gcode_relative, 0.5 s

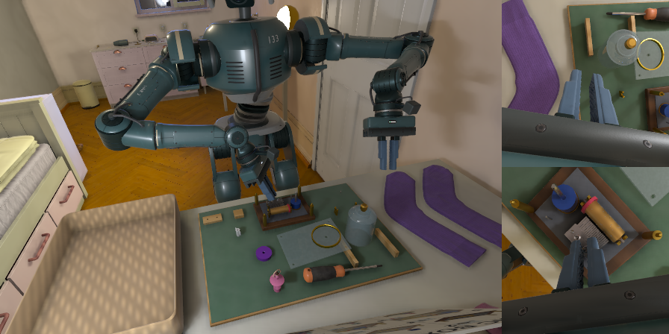R 373 -31 69, 23 38 -90, 86 -51 0, 7. L 487 246 185, 47 -15 -87, -30 -95 0, 12. Base. Camera 993 -201 590, -82 15 -55, 23 97 -7

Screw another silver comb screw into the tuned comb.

T1 G91 G1 X0.3 Y-0.2 Z-9.5 A0.0 B0.0 C0.0 S4.0
